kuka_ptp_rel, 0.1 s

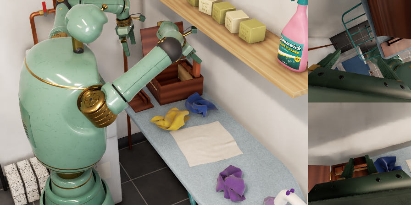R joints 130 -2 -115 80 -121 77 66, 623 45 1058, 67 -3 -75, -3 -100 1, 34. L joints 130 75 -104 125 136 -106 50, 418 310 1031, 14 -10 -98, -57 -82 0, 110. Torso joints 264. Base. Camera -237 -1411 2016, 33 74 -58, 91 -42 -1

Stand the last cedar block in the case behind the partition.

R: PTP_REL {A1 -0.23, A2 0.01, A3 -0.12, A4 0.06, A5 -0.22, A6 -0.14, A7 0.23}
R: GRIP(16.8)
